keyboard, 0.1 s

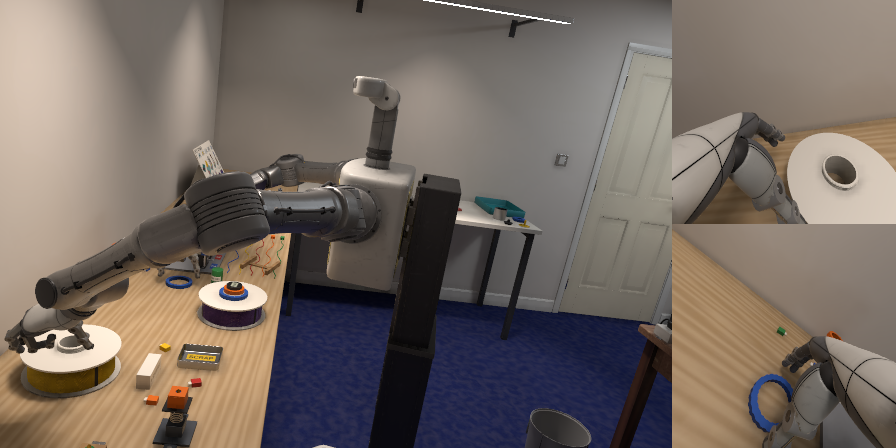R -420 675 1533, 0 100 0, -100 0 -4, 99, tips 9 -7 133, 26 109 135, 6 108 136, -11 43 71. L -485 583 904, -6 90 44, 97 -5 24, 104, tips 9 10 133, 26 -113 135, 7 -113 135, -11 -44 71. Base. Camera 1513, 4 27 96, 99 -14 0

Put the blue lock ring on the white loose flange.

R> f1
